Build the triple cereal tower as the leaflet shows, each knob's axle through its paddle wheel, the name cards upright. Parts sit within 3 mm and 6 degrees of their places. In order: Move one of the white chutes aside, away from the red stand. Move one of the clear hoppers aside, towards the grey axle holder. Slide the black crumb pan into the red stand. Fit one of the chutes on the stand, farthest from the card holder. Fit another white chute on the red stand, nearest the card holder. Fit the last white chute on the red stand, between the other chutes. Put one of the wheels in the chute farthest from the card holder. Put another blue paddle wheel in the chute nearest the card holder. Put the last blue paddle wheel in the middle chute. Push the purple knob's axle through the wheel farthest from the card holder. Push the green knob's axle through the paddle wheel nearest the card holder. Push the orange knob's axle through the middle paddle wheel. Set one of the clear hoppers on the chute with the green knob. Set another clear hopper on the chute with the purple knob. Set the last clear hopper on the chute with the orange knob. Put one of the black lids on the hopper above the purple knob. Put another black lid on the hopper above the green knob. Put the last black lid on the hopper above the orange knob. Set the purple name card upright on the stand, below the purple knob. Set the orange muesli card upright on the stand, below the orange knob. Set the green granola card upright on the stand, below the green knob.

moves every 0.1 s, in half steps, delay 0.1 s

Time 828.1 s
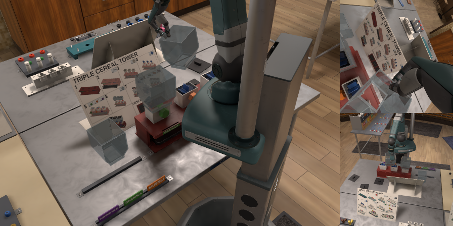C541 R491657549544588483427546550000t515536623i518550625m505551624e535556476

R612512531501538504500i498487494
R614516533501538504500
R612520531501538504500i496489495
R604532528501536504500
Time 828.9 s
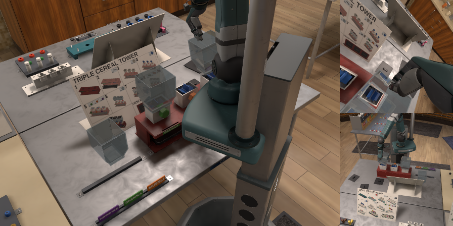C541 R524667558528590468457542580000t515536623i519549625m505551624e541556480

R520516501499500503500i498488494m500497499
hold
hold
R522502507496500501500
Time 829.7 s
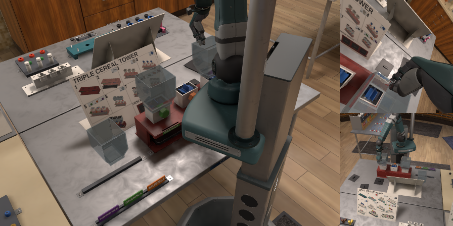C541 R527672560529589464459545579000t515536623i522549625m505552625e541558486

R517510506
R513510500
R511504496
R510502492499500503500
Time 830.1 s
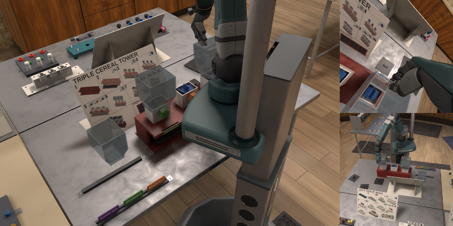C541 R529674561529588462460547579000t515536623i522549625m505552625e541559489

R512500493
R513504495
R512506498
R510510498
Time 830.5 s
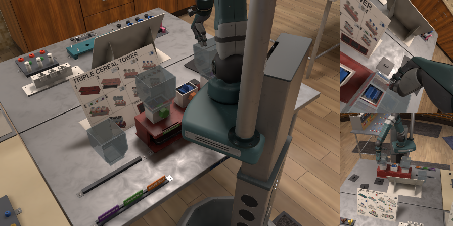C541 R529675560529588462460547579000t515536623i522549625m505552625e541559489

R512512498
R514508493503500503500
R516504486510500503500
R517498481514498503500
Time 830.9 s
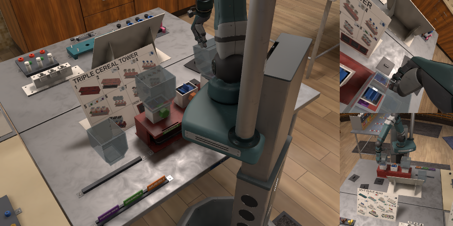C541 R528676560528588462460546579000t515536623i522548625m505551624e541559489

R518498479517498505500
R523500481517500505500
R527504486514500503500
R526506490
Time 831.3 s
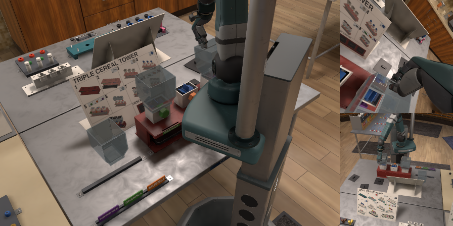C541 R529675557527592473459537584000t515536623i522548624m505552625e542556481

hold
hold
R520496497
R521484499t505517494i498487494
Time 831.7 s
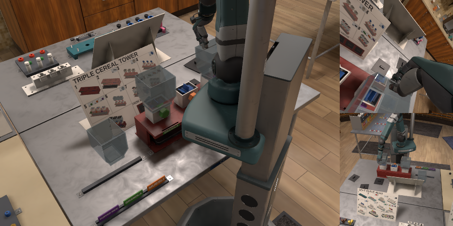C541 R530674557527593476459534585000t515536623i522548624m505552625e542556479

R518484508492502503500
R515490518488504502500
R513496523484506502500i501483492m500499499
R512498521485504501500
